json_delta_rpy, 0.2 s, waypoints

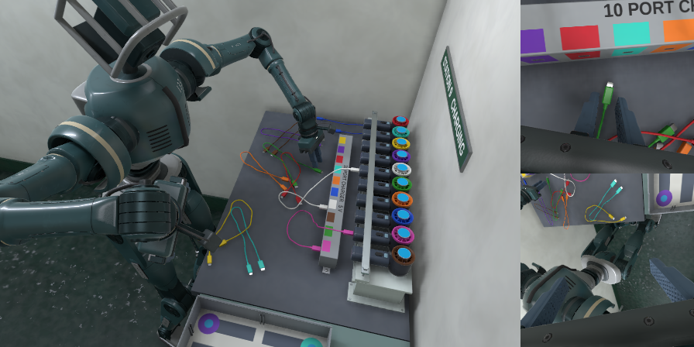R 355 -313 469, -28 52 -81, 14 -81 -57, 110. L 426 405 46, 34 -5 -94, -14 -99 0, 23. Base. Camera 680 -649 1012, -30 65 -69, 91 41 -1

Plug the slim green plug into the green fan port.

{"right": {"position": {"x": 0.0, "y": -0.3, "z": -0.6}}, "left": {"position": {"x": 4.5, "y": -2.5, "z": -26.7}, "rotation": {"roll": 0.0, "pitch": 0.0, "yaw": 0.2}}, "base": {"forward": -0.2, "left": 0.2, "turn_left": 0.0}}
